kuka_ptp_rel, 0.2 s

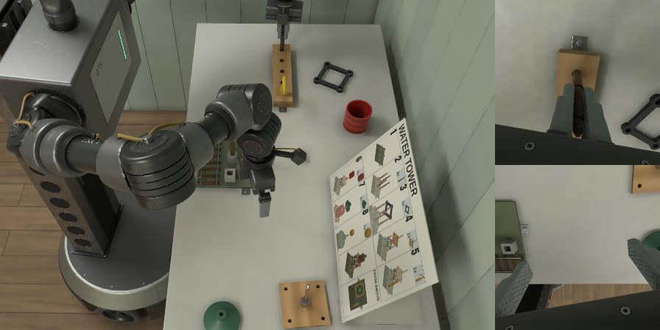R joints 121 27 -116 107 -71 23 147, 510 -209 993, 0 0 -100, 35 -94 0, 110. L joints 111 56 -130 95 -67 10 36, 500 481 856, 0 0 -100, 100 0 0, 10. Torso joints 675. Base. Camera 582 -835 1989, -9 57 -82, 99 14 0

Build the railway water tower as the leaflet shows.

R: PTP_REL {A1 0.04, A2 0.01, A3 0.04, A4 0.11, A5 -0.01, A6 -0.02, A7 0.10}
L: PTP_REL {A1 1.62, A2 0.28, A3 0.38, A4 0.62, A5 -1.63, A6 0.67, A7 0.10}
L: GRIP(0.0)
